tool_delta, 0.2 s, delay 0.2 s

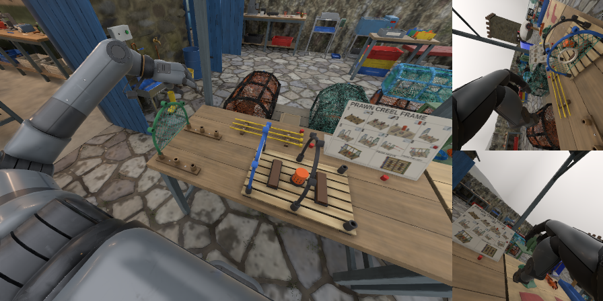R 635 325 39, 40 74 53, 44 -67 60, 52, tips 16 0 124, 28 92 125, 6 44 75, -13 40 66. L -143 266 551, 28 77 58, -96 26 12, 31, tips 17 -14 124, 26 -79 125, 6 -43 75, -13 -40 67. Base. Camera 657, 0 74 67, 100 0 0

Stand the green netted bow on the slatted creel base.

R500500500500500500501t500500500i500500500m500500500r500500500 L483602521503497503501t500501500i500500500m500499499r500500500 B500500500
